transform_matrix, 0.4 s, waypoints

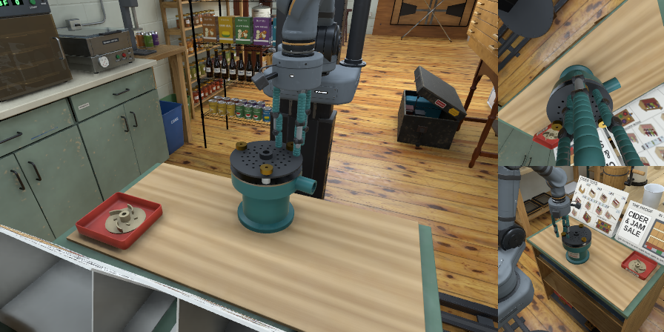R 469 103 1012, 0 0 -100, -7 100 0, 48. Base. Camera 1078 255 1334, -78 -34 -52, -38 92 -2
matrix: -0.998 -0.066 0.003 0.469 -0.066 0.998 0.002 0.103 -0.003 0.002 -1.000 1.012; gripper: 0.048
base: 0.000 0.000 0.000

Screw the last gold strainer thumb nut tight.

matrix: -0.998 -0.067 0.004 0.470 -0.067 0.998 0.002 0.102 -0.004 0.002 -1.000 1.013; gripper: 0.064
